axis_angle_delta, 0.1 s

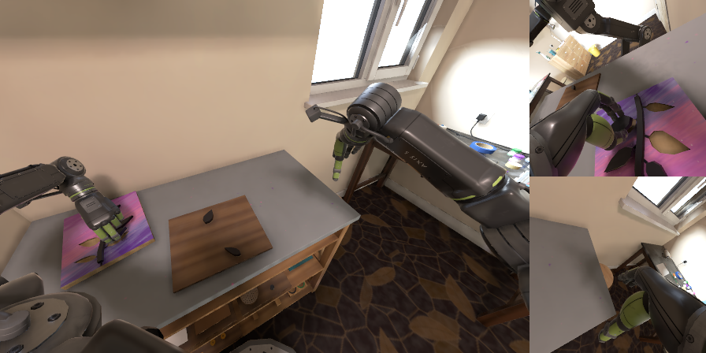R 568 -30 246, 0 0 -100, 100 0 0, 96, tips 15 -12 123, 21 106 124, 4 106 125, -13 107 122, -28 104 102. L 238 592 50, -1 0 -100, 32 95 0, 23, tips 15 -28 124, 24 -66 125, 6 -65 125, -10 -43 56, -22 -41 51. Base. Camera 103 31 548, 73 25 -64, 33 -94 0

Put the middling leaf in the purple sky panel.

right position: 0.0 0.0 0.0; rotation: 0.22 -0.97 0.12 0.1
left position: -0.1 0.0 -0.5; rotation: 0.07 -0.27 0.96 1.6; gripper: 0.8; thumb: 0.0 -1.0 -0.2; index: 0.0 0.4 -0.1; middle: 0.0 0.5 -0.2; ring: 0.0 0.1 0.0; little: 0.0 0.0 0.0
base: 0.0 0.0 0.0
